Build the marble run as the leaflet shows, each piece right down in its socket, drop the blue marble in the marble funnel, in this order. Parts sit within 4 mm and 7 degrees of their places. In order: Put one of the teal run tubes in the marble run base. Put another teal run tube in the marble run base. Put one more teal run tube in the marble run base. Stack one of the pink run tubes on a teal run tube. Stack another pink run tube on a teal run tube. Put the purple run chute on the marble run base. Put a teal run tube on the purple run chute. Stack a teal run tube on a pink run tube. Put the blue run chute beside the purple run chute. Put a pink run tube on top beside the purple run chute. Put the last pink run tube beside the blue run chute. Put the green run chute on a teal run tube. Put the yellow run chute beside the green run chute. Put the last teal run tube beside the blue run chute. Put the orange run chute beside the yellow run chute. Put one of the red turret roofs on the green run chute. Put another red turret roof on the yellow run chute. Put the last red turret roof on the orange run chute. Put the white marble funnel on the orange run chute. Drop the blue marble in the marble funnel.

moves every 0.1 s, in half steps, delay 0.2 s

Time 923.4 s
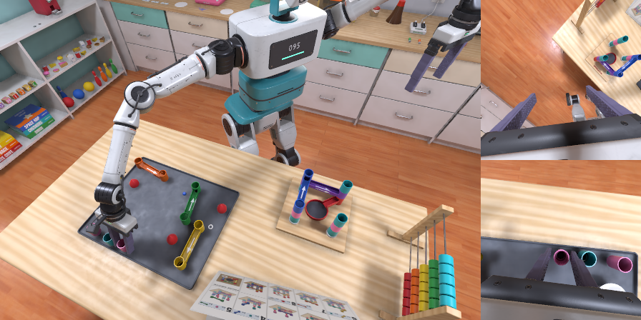C551 R391720327487596474410500543049e418619407 L639619422500600500414500449128e639566496

hold
R500494500
R500470500
R506444502
R533434509500498500500
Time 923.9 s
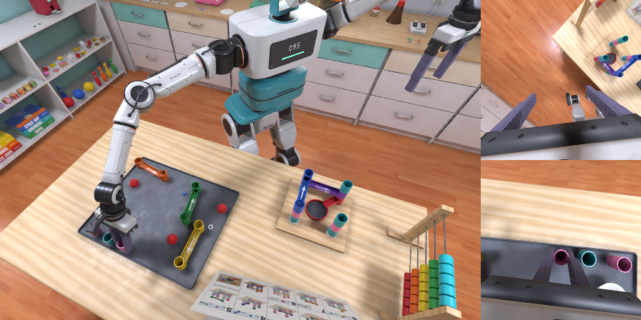C551 R391719327487596474410500543033e418619408 L639619422500600500414500449128e639566496

R562438517502494499500
R583452523502494499500
R598466527502492499500
R606476529504492499500e489504524
R608480531504492499500e496506514
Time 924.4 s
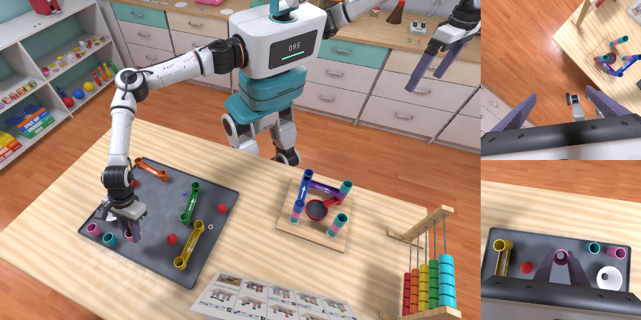C551 R408703331489596474408500539033e409616421 L639619422500600500414500449128e639566496

R608480530503492497500
R608478531503492497500
R608480531504490499500
R606480529504490499500
R606480529502490499500
